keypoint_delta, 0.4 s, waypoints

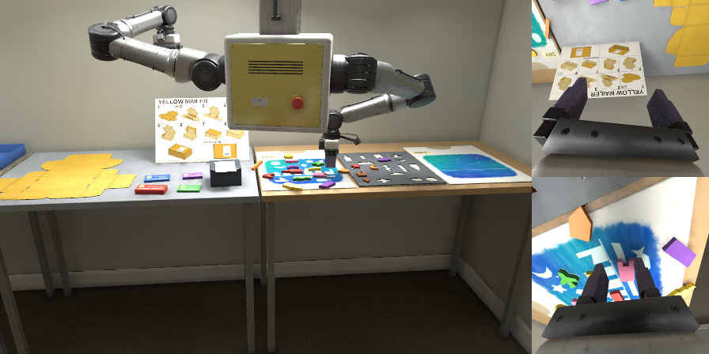R 255 546 1564, 1 100 0, -7 0 -100, 42. L -397 166 1734, 0 100 0, -98 0 18, 94. Base. Camera 613, 0 36 93, 100 1 0

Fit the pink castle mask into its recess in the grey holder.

R460514498501501498493501499 L500500500500500499500500499 B500500500
